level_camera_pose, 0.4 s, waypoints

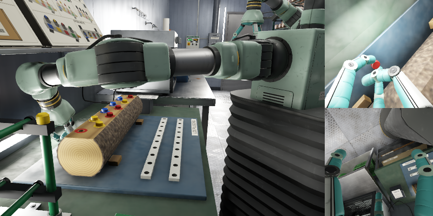R 391 -7 1079, 0 100 0, -88 0 -47, 142, tips 0 -82 147, 71 41 147, -71 41 147. L -292 295 702, 11 88 46, 21 -47 86, 24, tips 0 -26 111, 15 -8 147, -16 -8 148. Base. Camera 331, 1 26 97, 100 -2 0
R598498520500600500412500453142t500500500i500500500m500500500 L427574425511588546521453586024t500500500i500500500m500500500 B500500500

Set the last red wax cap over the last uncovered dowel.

L424561420487565575521428566010i489500496m510501496
